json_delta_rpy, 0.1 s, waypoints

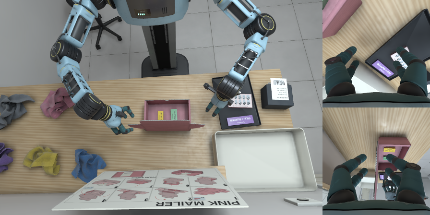R 585 -125 1029, 8 34 -94, -100 4 -7, 42, tips 19 -29 131, 19 29 131, -19 29 131, -19 -29 131. L 494 276 920, 0 0 -100, -76 65 0, 85, tips 19 51 131, 19 -51 131, -19 -51 131, -19 50 131. Base. Camera 745 79 1793, -27 -8 -96, 3 100 -9

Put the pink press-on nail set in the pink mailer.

{"right": {"position": {"x": 0.1, "y": -0.2, "z": -0.3}, "rotation": {"roll": -0.1, "pitch": -0.2, "yaw": -0.3}, "grip": 0.38, "thumb": {"thumb_x": 0.0, "thumb_y": -0.2, "thumb_z": 0.0}, "index": {"index_x": 0.0, "index_y": 0.4, "index_z": 0.8}, "middle": {"middle_x": 0.0, "middle_y": 0.2, "middle_z": -0.1}, "ring": {"ring_x": 0.0, "ring_y": -0.3, "ring_z": 0.0}}, "left": {"position": {"x": -16.5, "y": 52.6, "z": -7.7}, "rotation": {"roll": 0.4, "pitch": 0.5, "yaw": 13.8}, "thumb": {"thumb_x": 0.0, "thumb_y": -0.5, "thumb_z": 0.2}, "index": {"index_x": 0.0, "index_y": -0.3, "index_z": 0.0}, "middle": {"middle_x": 0.0, "middle_y": -0.3, "middle_z": 0.0}, "ring": {"ring_x": 0.0, "ring_y": 0.8, "ring_z": -0.1}}, "base": {"forward": 0.6, "left": 0.3, "turn_left": 0.0}}
